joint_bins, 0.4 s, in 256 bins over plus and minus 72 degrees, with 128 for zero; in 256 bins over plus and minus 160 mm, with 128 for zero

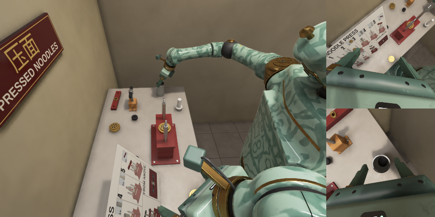R joints 82 64 -80 82 92 -73 -131, 604 -464 111, 40 -5 -92, -15 -99 -1, 76. L joints 87 69 -31 136 -119 122 -14, 388 248 378, 44 -30 -85, -62 -78 -5, 110. Torso joints 268. Base. Camera 413 368 734, 14 -69 -71, -98 -21 0

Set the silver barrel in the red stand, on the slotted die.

122 126 127 124 123 136 126 176 128 128 128 128 128 128 128 255 128 128 128 128
